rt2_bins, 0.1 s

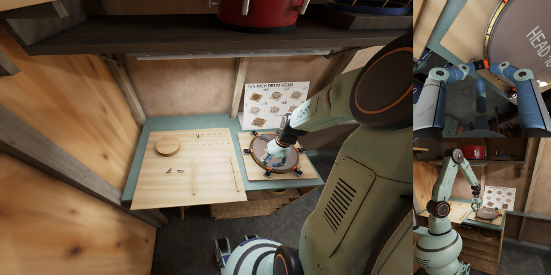R 366 -138 113, -1 -1 -100, 19 -98 1, 28, tips 0 -22 147, 19 13 147, -20 9 146. Base. Head -5 50. Camera 49 203 708, 64 -6 -77, -9 -100 0

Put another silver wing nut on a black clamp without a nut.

0 131 150 128 128 128 153 205 128 128 128 128 128 128 128 128 128 128 128 128 128 128
